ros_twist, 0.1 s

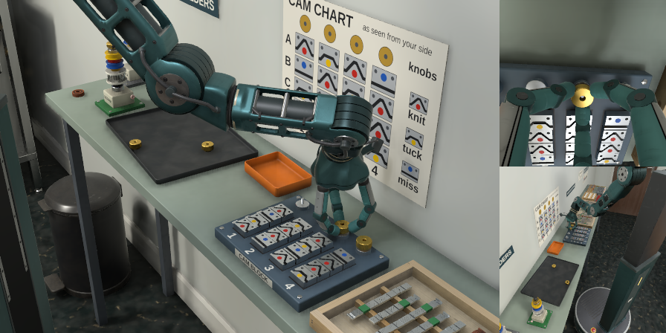R 548 4 48, 10 -1 -100, 23 -97 3, 20, tips 0 -19 151, 16 9 151, -16 9 151. Base. Camera 462 -976 729, -7 86 -50, 100 7 -1

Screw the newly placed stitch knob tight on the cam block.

twist: {linear: {x: -0.004, y: 0.010, z: -0.001}, angular: {x: 0.18, y: 0.22, z: -2.23}}
gripper: {position: 0.005}
thumb: {thumb_x: 0.000, thumb_y: 0.000, thumb_z: 0.000}
index: {index_x: 0.000, index_y: 0.000, index_z: 0.000}
middle: {middle_x: 0.000, middle_y: 0.000, middle_z: 0.000}
cmd_vel: {linear: {x: 0.000, y: 0.000}, angular: {z: 0.00}}
